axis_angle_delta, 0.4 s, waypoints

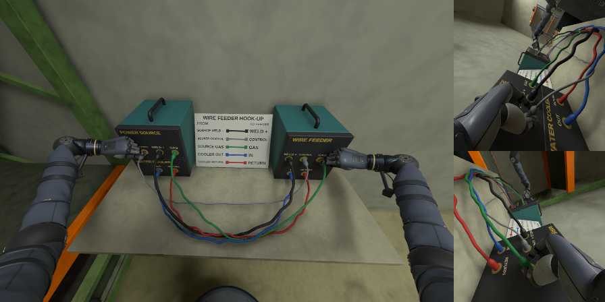R 583 -424 157, 59 35 -73, 1 90 44, 3, tips 14 33 124, 16 57 125, 7 45 62, -10 43 56, -22 41 51. L 610 376 182, 48 -38 -79, 2 91 -42, 6, tips 16 -32 124, 16 -60 125, 7 -45 63, -10 -43 56, -22 -41 51. Base. Head 0 42. Camera 132 0 636, 74 0 -67, 0 -100 0

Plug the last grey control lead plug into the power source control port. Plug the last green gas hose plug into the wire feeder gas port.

right position: -1.4 -0.2 -0.1; rotation: 0.00 0.67 0.74 2.8; gripper: 0.0; thumb: 0.2 2.9 -1.3; index: 0.5 -2.8 -1.5; middle: 0.0 0.0 0.0; ring: 0.0 0.0 0.0; little: 0.1 -0.1 0.1
left position: 1.4 0.1 -0.2; rotation: 0.05 -0.99 -0.16 5.9; gripper: 0.0; thumb: 0.2 -3.0 -1.2; index: 0.6 2.9 -1.4; middle: 0.0 0.0 0.0; ring: 0.0 0.1 0.0; little: 0.1 0.1 0.1
base: 0.0 0.0 0.0
